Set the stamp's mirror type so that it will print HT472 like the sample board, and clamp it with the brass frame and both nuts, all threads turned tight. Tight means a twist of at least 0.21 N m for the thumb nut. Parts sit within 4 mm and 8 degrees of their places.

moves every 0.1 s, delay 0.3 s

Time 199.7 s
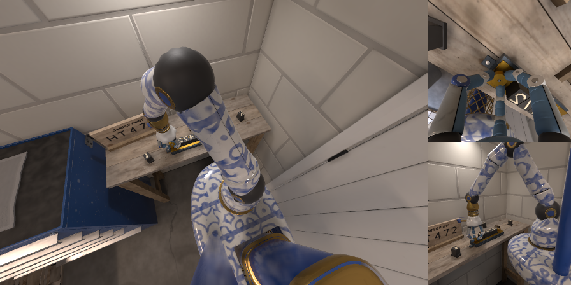C561 R448662337501600499586500552020t500481646i516509646m486510645e489540300

R500498500500507500500t500525486i472483479m522481482
R500498501500507500500t500526485i471483478m523480481
R500498501500508500500
R500498501500508500500i470484478m522479481
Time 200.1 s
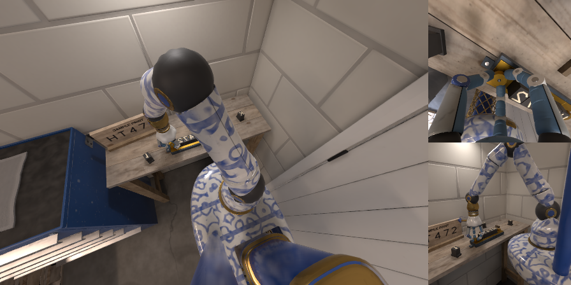C561 R448662337500600499591500542020t500481646i517508646m487511644e489540299

R500498501500508500500
R500498501500508500500i470485478m520477481
R500498501500508499500
R500498501500506499500i469487478m519476481
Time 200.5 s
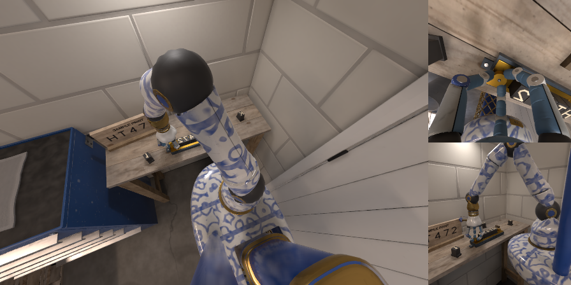C561 R448662337500600499594500534020t500481646i517507645m488511644e488540299

R500498501501505500500
R500498501501504500500i468488478m518474481
R500498501500503500500
R500498501500503500500i468489478m518473481
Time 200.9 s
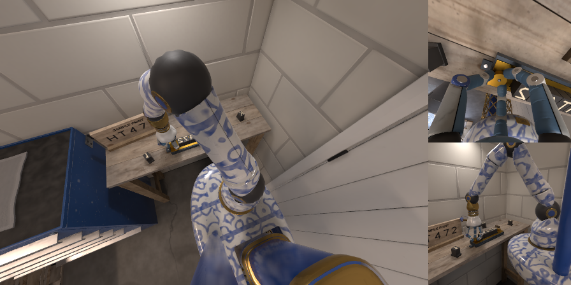C561 R448662337501600499597500523020t500481646i517506645m489512644e488541299

R500498501500504500500
Rt501526485i468490479m517472481
R500498501500504500500
Rt501526485i468491479m516470481
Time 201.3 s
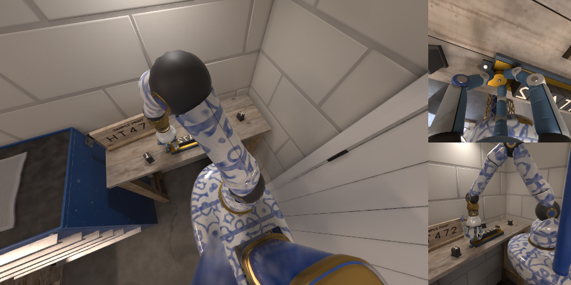C561 R448662337500600499598500520020t500481646i517506645m489512644e488540298

R500498501500504500500
R500498501500504500500t501526485i467492479m516469480
R500498501500504500500
R500498501500504500500
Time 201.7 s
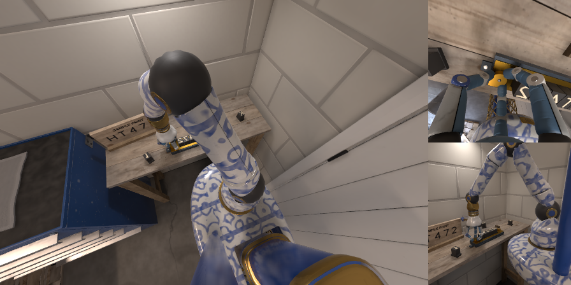C561 R448662337500600499599500516020t500481646i517506645m489512644e488540298

R500500500500499500500t501526485i468493480m515468480
Rt501526485
Rt501526485m515467480
Rt501526484
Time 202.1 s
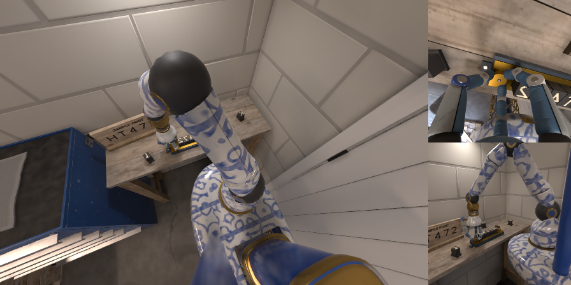C561 R448662337500600499599500513020t500481646i516507645m488512644e488540298

Rt501526484i470491480m515467479
R500499500t501514494i484494492m511483491
R500498500500500500500t500501500i500499500m501500500
R500497500500498500500t500499500i501500500m499500500
R500497500500496500500t500499500i501501500m498500500
R500496500500494500500t500499499i500501499m498500499
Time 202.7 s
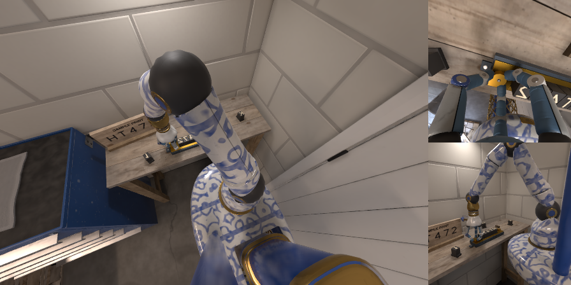C561 R448662337500600499599500516021t500480646i516509645m488512645e488540298

R500495500500492500500t500498499i501501499m498500499
R500492500500490500500t500491500i508505500m490503501
R500486500500490500500t500486501i513508501m485505502
R500478499501491500500t500483501i517510502m481507502
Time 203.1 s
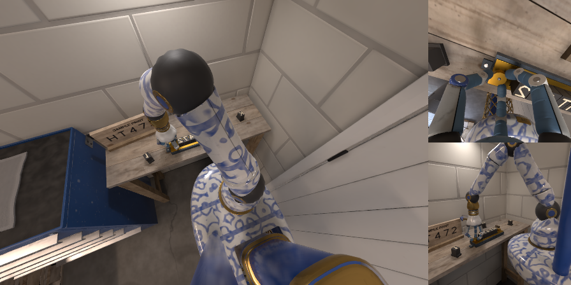C561 R448661337500600499597500524026t500478646i518510645m486513645e489540298

R501471499503494501500t500487500i513508501m485506501
R502466497508497503500
R503463494515500506500
R504462492520500507500m498501500
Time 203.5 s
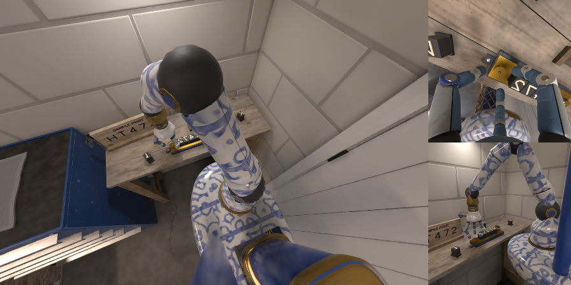C561 R448654336500600500593500537058t500462647i532518647m470519647e492538296

R504463491522500508500
R503469493520500508500
R502478495515500506500
R500487498509501503500
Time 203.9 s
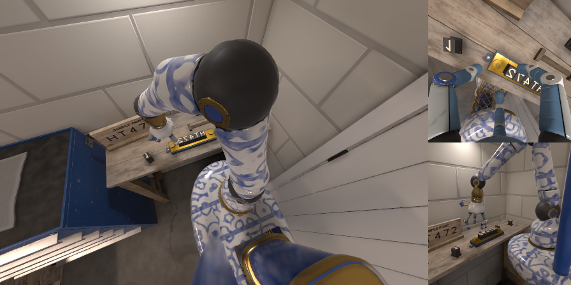C561 R449638335491597523593500538069t500457647i537521647m464521647e507531285

hold
R500499500
hold
hold
